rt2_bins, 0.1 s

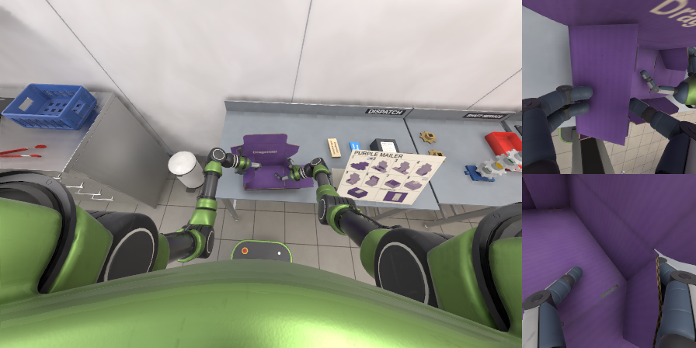R 594 -80 32, 53 68 -51, 85 -43 32, 76, tips 0 -47 146, 12 46 146, -12 46 146. L 522 85 111, 18 -33 -93, 4 -94 34, 45, tips 0 32 129, 12 -29 130, -12 -33 130. Base. Camera 94 4 944, 44 3 -90, 7 -100 0

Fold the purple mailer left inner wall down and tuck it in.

0 128 128 128 128 128 128 97 128 128 128 128 128 128 128 128 129 128 127 128 127 129 128 165 128 128 128 128 128 128 128 128 128 128 128 128
